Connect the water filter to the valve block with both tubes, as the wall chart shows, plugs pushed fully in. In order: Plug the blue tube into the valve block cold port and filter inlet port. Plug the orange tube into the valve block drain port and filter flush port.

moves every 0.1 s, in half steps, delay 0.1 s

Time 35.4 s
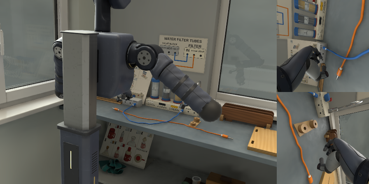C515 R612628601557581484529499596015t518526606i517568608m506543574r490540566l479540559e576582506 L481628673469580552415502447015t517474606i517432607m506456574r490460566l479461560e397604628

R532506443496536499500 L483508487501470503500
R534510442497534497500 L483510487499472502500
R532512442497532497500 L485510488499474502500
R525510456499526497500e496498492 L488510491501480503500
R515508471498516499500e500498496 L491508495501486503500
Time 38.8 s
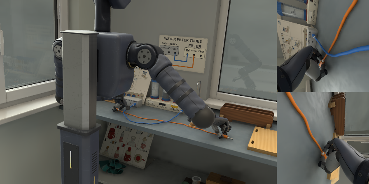C515 R624644580547579460565500576004t518533605i518560607m506543572r490540564l479540557e570588503 L472644670453579540436500423004t518467605i518440607m506456572r490460564l479461558e400609620

R489486511502492501500t501509496i502489495m500500497r500500497l501501498 L500486500498506499500m500500497r500500497
R486472520501484503500t500508497i501491496m500500497l501501498 L500472504498512499500t500494498i501507497m500500497l500500498
R479462528503478503500t500505498i500494497m500500497r500500497l501501498 L500464506498518499500t500497499i500505498m500500497r500500497l500500498
R473464537506472502500t500504498i500495498m500500497l500500498 L501464509499522497500m500500497l500500498
R469470542507466503500m500500497r499500497l500500498 L503470510499526497500m500500497r500500497l500499498
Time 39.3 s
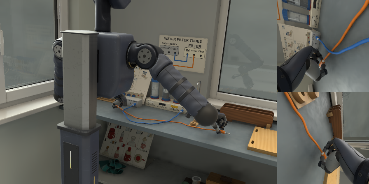C515 R620638585551580469554499584004t518533606i518559608m506544568r491540560l479541554e572585501 L472638671458580544428500431004t518467606i518441608m506456567r491460560l479461554e396607622

R468476546507464505500m500500497l500500498 L502474511499528497500m500500497l500499498
R467478548507464505500i501494497m500500497r500501498l500500498 L502478511499528497500t500496498i501505497m500500497r499499498
R467480549507462505500i501495497m500501498l500501498 L500482511497530497500m500499498l500499499
R466484551507462505500 L501484513497530497500l500499499
R465488555509464505500t500505498i501494497m500501499r499501499 L501488513497530497500t500495498i501506497r500499499
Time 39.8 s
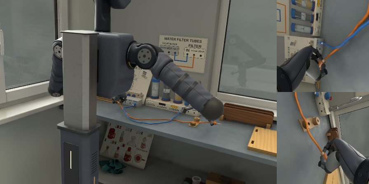C515 R611632599555583492522495597004t518533606i518559608m506544563r491541557l479541551e576578500 L473632675473581552412501453004t518467606i518441608m506456563r490459557l479459552e387601627

R464494557509464505500t500506497i501493496r499501499 L501492513497530497500t500494497i501507496l500499499
R462496561509462505500t500507497i501492496 L503496516497530497500t501493497i502508496r500498499
R460498562507462505500t501508496i502491495r500502499 L503498516499530497500t501492496i502509495
R462498561507462505500t501509495i502490494 L503500516499530497500t501491496i502510495
R462498561509462505500t501510495i502489494 L503500516497530497500i501510494
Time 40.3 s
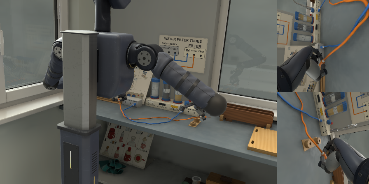C515 R601630617550585517487488598004t518533606i518559608m506545563r490543556l478542551e581576506 L475630679490582556402502480004t517467606i519441608m506455563r490457556l478458551e378592633

R462498561509464505500 L501498515497530497500
R462498561507464505500 L503498516497530497500i502510494
R462498563507462505500 L503498516497530497500
R462500561507462505500 L502498518497530497500
R468500557507466505500 L502500518497528497500
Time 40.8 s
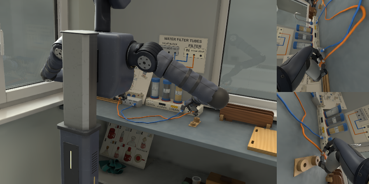C515 R590630635536585538454481587004t518533606i518559608m506545563r490543556l478542551e587572518 L477630683508584554400504509004t517467606i518441608m506455563r490457556l478458551e373582639

R472498553507470505500e508496552 L501500513497526497500
R476502549506470502500e490528543 L500504511496526499500
R476510540506466502500e475552538 L500512511498526499500t501492496i502509495
R484520530507464505500 L503520510499526497500t501495497i502507496m500500499
R493530519507464505500 L501530509497528497500t500496498i501506497
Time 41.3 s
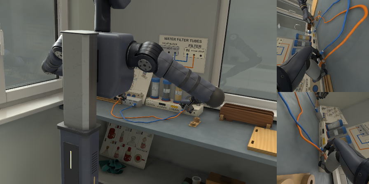C515 R582631649520583552430475567004t518533606i518559608m506545563r490543556l478542551e587575532 L477632687523584549406506533004t517467606i518441608m506455563r490457556l478458551e373572646

R500534511507468505500 L503534510497524497500t500497499i500505497e519502511
R505534510506474502500 L505530508499518497500
R507528509504482501500t500506497i502492496 L506522507501512498500i501505497
R506516507502492501500t500503498i501495497 L503514503
R503508503 L501508503500502500500
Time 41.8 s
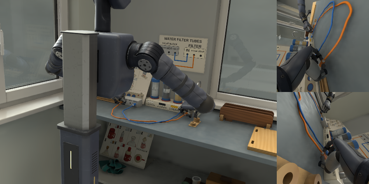C515 R582639653503581559418469547004t518533606i518559608m506545563r490543556l478542551e579586542 L479640689533584543413509548004t517467606i518441608m506455562r490457556l478458551e377573648

hold
hold
R500500500500498500500 L500498500
hold
hold
